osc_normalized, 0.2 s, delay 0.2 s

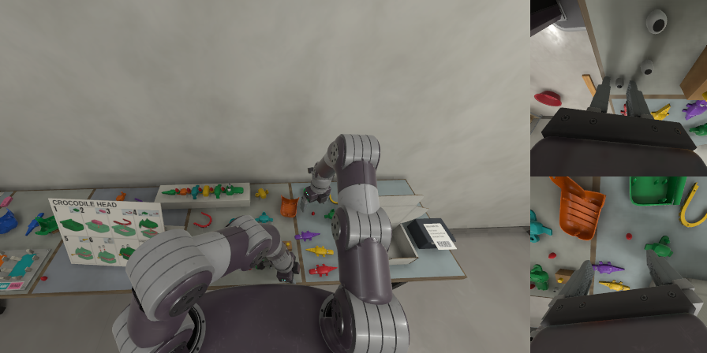R 511 -235 123, 1 0 -100, 36 -93 1, 94. L 251 -121 16, -8 -31 -95, 97 -25 1, 31. Base. Head -2 49. Camera 20 -4 893, 65 -2 -76, -4 -100 0

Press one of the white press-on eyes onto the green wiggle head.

[0.000, 0.000, 0.000, 0.000, 0.000, 0.000, -1.00, 0.000, 0.000, 0.000, 0.005, 0.005, -0.002, 1.00, 0.000, 0.000, 0.000, 0.000, 0.000]
